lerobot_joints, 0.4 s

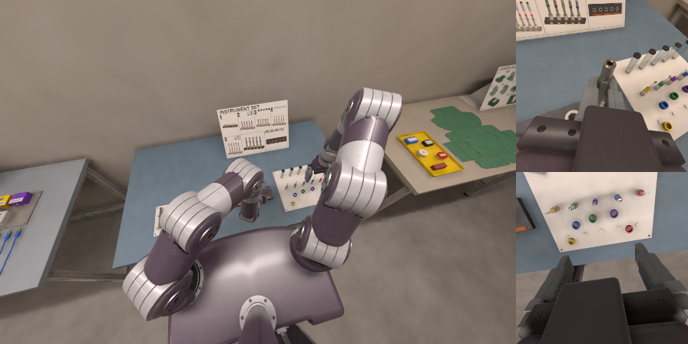R joints 33 26 29 102 0 23 -34, 358 -387 188, -1 0 -100, 2 -100 0, 94. L joints -50 55 39 93 20 -70 2, 419 -133 121, 78 -44 -45, -50 -87 0, 15. Torso joints 851. Base. Camera 10 -19 886, 53 -12 -84, -23 -97 0
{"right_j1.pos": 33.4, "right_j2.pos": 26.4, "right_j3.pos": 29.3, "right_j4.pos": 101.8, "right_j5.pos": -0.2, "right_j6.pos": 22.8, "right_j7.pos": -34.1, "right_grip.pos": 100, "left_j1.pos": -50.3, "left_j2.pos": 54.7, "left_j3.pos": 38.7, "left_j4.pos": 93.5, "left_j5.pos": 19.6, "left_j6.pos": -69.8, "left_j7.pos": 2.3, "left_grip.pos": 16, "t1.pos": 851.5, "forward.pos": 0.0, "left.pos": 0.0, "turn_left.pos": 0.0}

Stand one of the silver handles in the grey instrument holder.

{"right_j1.pos": 33.4, "right_j2.pos": 26.4, "right_j3.pos": 29.3, "right_j4.pos": 101.8, "right_j5.pos": -0.1, "right_j6.pos": 22.8, "right_j7.pos": -34.1, "right_grip.pos": 100, "left_j1.pos": -51.3, "left_j2.pos": 57.0, "left_j3.pos": 38.5, "left_j4.pos": 91.0, "left_j5.pos": 20.9, "left_j6.pos": -70.9, "left_j7.pos": 2.1, "left_grip.pos": 0, "t1.pos": 851.5, "forward.pos": 0.1, "left.pos": -0.1, "turn_left.pos": 0.0}
